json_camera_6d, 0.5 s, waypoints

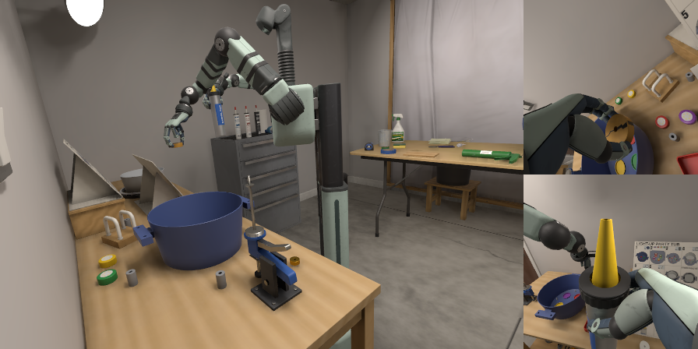R -226 -344 1262, 41 75 -52, -89 20 -41, 46, tips 13 9 104, 17 67 105, 3 68 105, -11 64 102. L -330 -120 1007, 10 97 24, 55 -25 80, 38, tips 13 -14 104, 20 -65 105, 5 -64 105, -8 -36 47. Base. Camera 433, -10 -97 -24
{"right": {"position": [-0.226, -0.344, 1.262], "rotation": [0.205, -0.633, -0.747, -0.887, 0.202, -0.414], "gripper": 0.046, "thumb": [0.013, 0.009, 0.104], "index": [0.017, 0.067, 0.105], "middle": [0.003, 0.068, 0.105], "ring": [-0.011, 0.064, 0.102]}, "left": {"position": [-0.330, -0.120, 1.007], "rotation": [-0.831, -0.046, 0.554, 0.547, -0.253, 0.798], "gripper": 0.038, "thumb": [0.013, -0.014, 0.104], "index": [0.020, -0.065, 0.105], "middle": [0.005, -0.064, 0.105], "ring": [-0.008, -0.036, 0.047]}, "base": [0.000, 0.000, 0.000]}

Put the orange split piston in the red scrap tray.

{"right": {"position": [-0.226, -0.344, 1.260], "rotation": [0.214, -0.631, -0.745, -0.882, 0.202, -0.425], "gripper": 0.031, "thumb": [0.014, 0.032, 0.100], "index": [0.017, 0.056, 0.104], "middle": [0.003, 0.060, 0.103], "ring": [-0.011, 0.062, 0.101]}, "left": {"position": [-0.329, -0.120, 1.006], "rotation": [-0.831, -0.047, 0.554, 0.546, -0.255, 0.798], "gripper": 0.024, "thumb": [0.014, -0.032, 0.101], "index": [0.019, -0.056, 0.104], "middle": [0.005, -0.055, 0.103], "ring": [-0.008, -0.036, 0.047]}, "base": [0.015, -0.041, -0.177]}
